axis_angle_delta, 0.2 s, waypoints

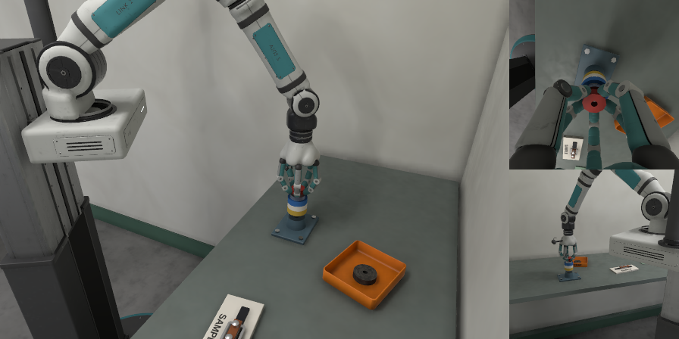R 585 -1 986, 0 0 -100, 34 -94 0, 29, tips 0 -22 146, 21 -7 146, 13 18 146, -13 18 146, -21 -7 146. Base. Camera 373 -847 1501, 9 88 -47, 99 -11 -1

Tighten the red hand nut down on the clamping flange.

position: 0.0 0.0 0.0; rotation: 0.01 0.00 -1.00 26.5; gripper: 1.4; thumb: 0.0 2.6 -1.6; index: -3.3 1.0 -2.4; middle: -2.0 -2.9 -2.5; ring: 2.2 -3.0 -2.7; little: 3.6 1.2 -2.7
